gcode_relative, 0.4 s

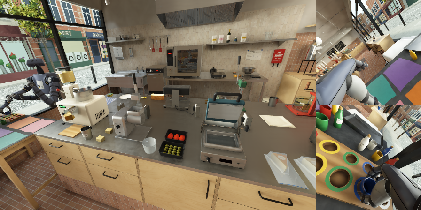R 411 -463 51, 0 1 -100, 99 -13 0, 44, tips 15 18 125, 21 76 126, 4 77 125, -12 71 122, -27 73 109. L 509 190 322, 41 -9 -91, -89 19 -42, 96, tips 15 12 123, 21 -106 124, 4 -106 125, -13 -107 122, -28 -104 102. Base. Camera 1253 2159 789, -85 -33 -42, -33 94 -7

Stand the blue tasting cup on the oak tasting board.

T1 G91 G1 X0.1 Y0.3 Z-1.7 A0.0 B0.0 C0.0 S46.1
T1 M100 (thumb) 0.1 -3.7 0.1
T1 M100 (index) 0.2 3.6 0.2
T1 M100 (middle) 0.0 3.0 0.1
T1 M100 (ring) 0.0 2.1 0.0
T1 M100 (little) 0.0 2.2 0.0
